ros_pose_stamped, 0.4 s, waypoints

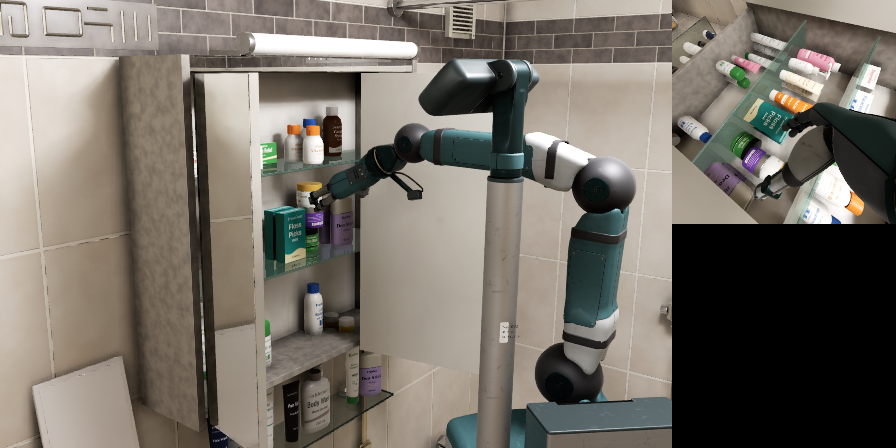R 415 370 362, 87 11 -48, -22 96 -18, 89, tips 15 -5 124, 22 99 126, 4 99 126. Camera -1052 516 623, 97 -9 -21, -9 -100 0
pose: {position: {x: 0.4145, y: 0.3697, z: 0.3622}, orientation: {x: -0.142, y: 0.848, z: -0.022, w: 0.510}}
gripper: {position: 0.0891}
thumb: {thumb_x: 0.0148, thumb_y: -0.0053, thumb_z: 0.1245}
index: {index_x: 0.0217, index_y: 0.0989, index_z: 0.1256}
middle: {middle_x: 0.0041, middle_y: 0.0987, middle_z: 0.1258}

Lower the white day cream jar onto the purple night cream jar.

pose: {position: {x: 0.3958, y: 0.3565, z: 0.3587}, orientation: {x: -0.168, y: 0.868, z: -0.054, w: 0.464}}
gripper: {position: 0.0893}
thumb: {thumb_x: 0.0149, thumb_y: -0.0052, thumb_z: 0.1245}
index: {index_x: 0.0216, index_y: 0.0989, index_z: 0.1256}
middle: {middle_x: 0.0042, middle_y: 0.0992, middle_z: 0.1258}
